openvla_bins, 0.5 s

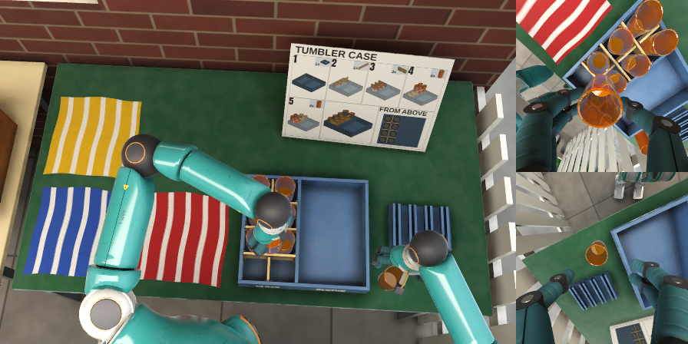R 334 228 1265, 1 34 94, -91 -39 15, 79, tips 0 -49 145, 12 47 147, -12 47 147. L 32 154 1268, 1 34 94, 75 -63 22, 46, tips 0 32 145, 12 -32 146, -12 -32 146. Base. Camera 1461, -1 -34 -94

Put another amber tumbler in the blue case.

128 128 128 128 128 128 161 128 128 128 128 128 128 128 128 128 152 174 146 128 128 128 63 128 128 128 128 128 128 128 128 128 128 128 128
